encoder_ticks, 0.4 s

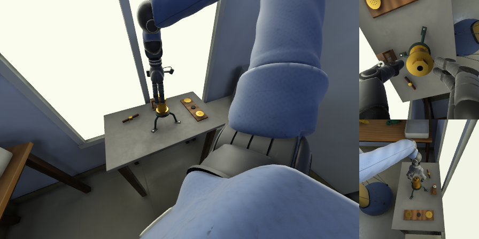R joints -23 130 23 126 -62 26 11, 581 -422 210, -1 0 -100, -74 68 0, 74, tips 0 -49 176, 15 47 178, -15 47 178. Torso joints 550. Base. Camera 109 -66 607, 47 -52 -71, -74 -67 0
1788,3531,2304,3481,1337,2338,2171,74,0,-49,176,15,47,178,-15,47,178,550,0,0,2048

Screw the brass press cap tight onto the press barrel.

1801,3556,2273,3483,1374,2346,1666,74,0,-49,176,15,47,178,-15,47,178,550,0,0,2048
